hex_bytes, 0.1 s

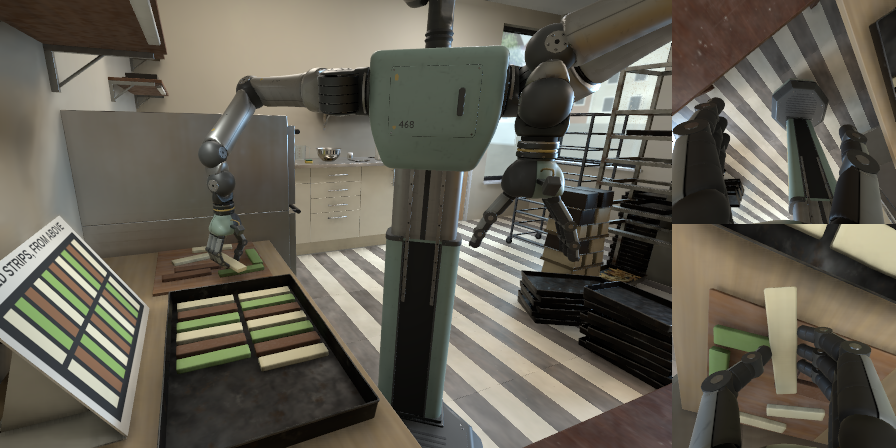R -313 396 997, 1 100 7, -68 6 -73, 27, tips 0 -23 145, 23 23 146, 0 22 146, -23 22 146. L 328 196 587, 0 100 0, -96 0 27, 126, tips 0 76 145, 23 -74 147, 0 -74 147, -23 -74 147. Base. Camera 472, 0 27 96, 100 -2 0

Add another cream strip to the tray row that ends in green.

8EC8BD7EA8177F1739E72800800800800800800800800800800800800800800800800800800000800800800800800800800800800800800800800800800
